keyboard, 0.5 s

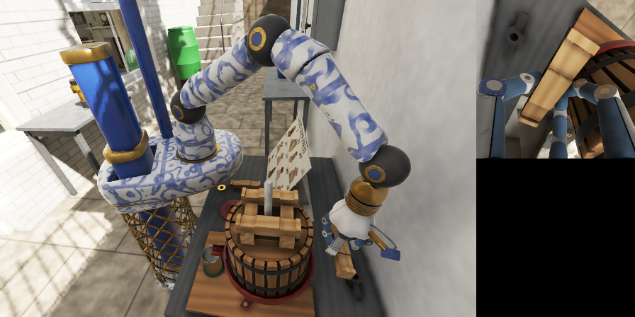R 203 494 298, -12 99 3, -98 -12 16, 21, tips 0 -28 146, 6 12 141, -6 12 141. Base. Camera 701, -4 58 81, 100 8 0

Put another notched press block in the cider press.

> a40 r122 w8 k1 l6 x15
